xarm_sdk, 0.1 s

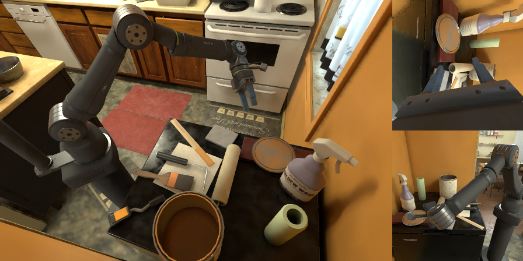R 658 -233 141, -19 -84 -51, -8 -51 86, 70. Camera 257 -658 704, 23 58 -78, 89 -44 -7
arm.set_servo_cartesian([658.0, -232.8, 141.5, 121.0, 2.0, -11.8])
arm.set_gripper_position(541)

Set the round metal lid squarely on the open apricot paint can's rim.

arm.set_servo_cartesian([692.5, -258.1, 110.8, 112.1, 1.4, -13.1])
